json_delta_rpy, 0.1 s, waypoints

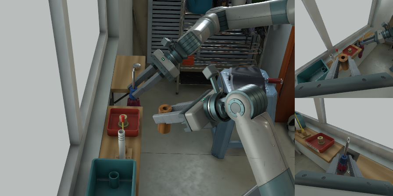R 723 -35 29, 72 40 -57, 49 -87 0, 35. L 609 275 188, 68 -46 -57, -57 -82 0, 32. Camera 598 1040 831, 6 -79 -61, -100 -8 2

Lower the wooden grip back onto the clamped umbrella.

{"right": {"position": {"x": -14.4, "y": -8.3, "z": 11.4}, "rotation": {"roll": 0.0, "pitch": 0.1, "yaw": 0.3}, "grip": 0.36}, "left": {"position": {"x": 7.0, "y": -18.9, "z": 0.7}, "rotation": {"roll": 0.1, "pitch": 0.0, "yaw": 0.0}, "grip": 0.18}}
